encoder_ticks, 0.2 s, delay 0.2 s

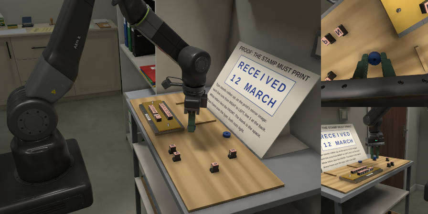R joints -3 38 94 0 48 -144, 526 -46 72, 0 0 -100, 54 84 0, 25. Torso joints 485. Base. Camera 108 -727 554, 36 81 -46, 91 -41 0
2019,2483,3116,2044,2590,408,25,485,0,0,2048

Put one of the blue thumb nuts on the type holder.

1898,2449,3189,2049,2551,155,17,485,0,0,2048
